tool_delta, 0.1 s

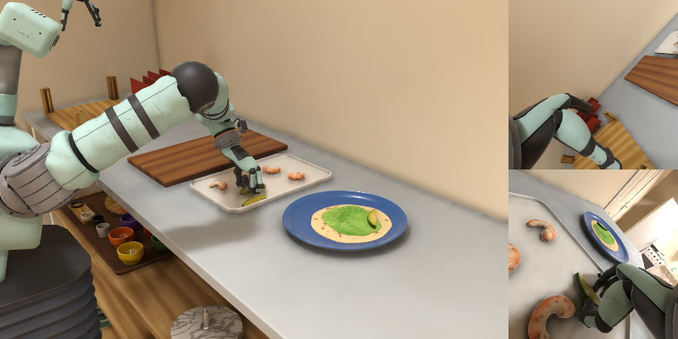R -37 548 1161, 0 100 0, 63 0 -78, 7, tips 14 25 90, 15 52 91, 5 36 59. L -483 207 1551, 0 100 0, -82 0 -58, 81, tips 13 10 103, 18 -89 104, 3 -90 105. Base. Camera 552, -2 39 92, 100 5 0

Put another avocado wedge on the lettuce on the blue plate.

R501503476501500498493t501506498i501494498m500500498 L500500500500500500500 B500500500
